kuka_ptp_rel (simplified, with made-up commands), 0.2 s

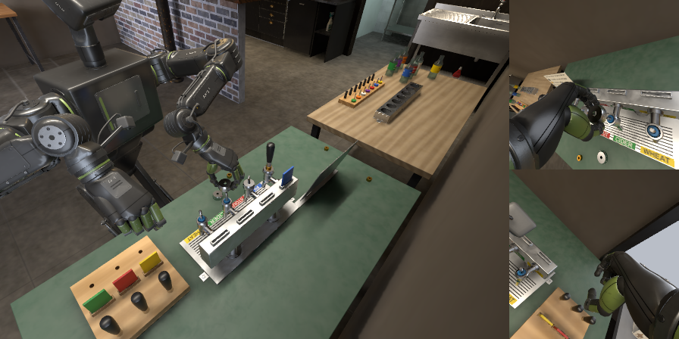R joints 95 64 -69 114 -106 88 -131, 481 -282 1137, 1 1 -100, 100 -2 1, 15, tips 17 26 106, 17 68 108, 6 43 74, -10 41 66, -22 39 59. L joints 109 4 -106 92 75 -90 114, 499 -29 1038, 0 0 -100, -89 -45 0, 34, tips 15 -22 124, 24 -70 125, 7 -71 125, -10 -42 56, -22 -42 51. Torso joints 441. Base. Camera 817 -446 1590, -34 64 -69, 87 49 3

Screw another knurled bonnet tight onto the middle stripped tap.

R: GRIP(15.4)
L: PTP_REL {A1 -0.63, A2 -0.71, A3 -0.24, A4 -0.78, A5 -0.27, A6 0.01, A7 0.50}
L: GRIP(19.0)
